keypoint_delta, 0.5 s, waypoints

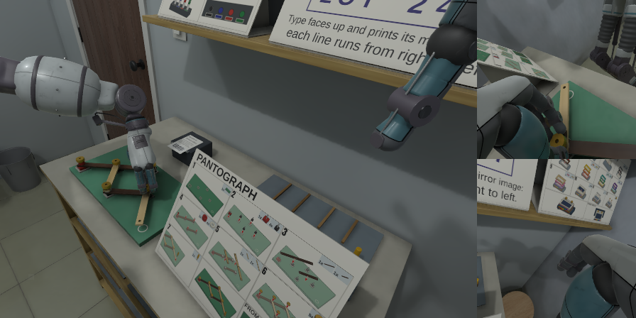R 192 87 174, 0 100 -1, 100 0 7, 119, tips 21 -14 152, 30 130 154, 6 130 155. L -256 540 603, 1 100 1, -51 0 86, 17, tips 22 -40 152, 34 -77 154, 8 -77 154. Base. Camera 609, 3 58 81, 100 -6 0

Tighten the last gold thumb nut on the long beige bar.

R500500499500499501500500500t500500500 L503501501524499486470499510t500489497i499505499m500504498 B500500500
